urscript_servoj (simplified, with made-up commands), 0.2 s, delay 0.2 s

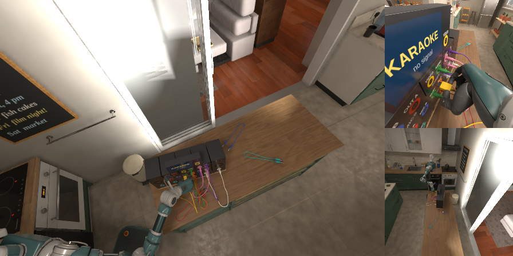R joints 0 57 18 86 -139 56 -116, 536 -591 1068, 49 23 -84, 44 -90 1, 7, tips 20 31 107, 18 61 109, 7 45 63, -10 43 56, -22 41 51. Torso joints 847. Base. Camera 252 -846 2213, 50 20 -84, 15 -98 -14
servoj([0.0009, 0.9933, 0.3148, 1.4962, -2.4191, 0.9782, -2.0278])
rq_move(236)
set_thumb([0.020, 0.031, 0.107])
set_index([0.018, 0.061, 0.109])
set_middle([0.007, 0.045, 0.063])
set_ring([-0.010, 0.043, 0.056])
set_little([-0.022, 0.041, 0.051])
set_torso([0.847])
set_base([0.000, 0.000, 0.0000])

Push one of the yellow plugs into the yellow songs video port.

servoj([0.0161, 0.9915, 0.3003, 1.4911, -2.4246, 0.9765, -2.0218])
rq_move(255)
set_thumb([0.021, 0.047, 0.098])
set_index([0.021, 0.046, 0.100])
set_little([-0.021, 0.041, 0.051])
set_base([0.000, 0.000, 0.0003])
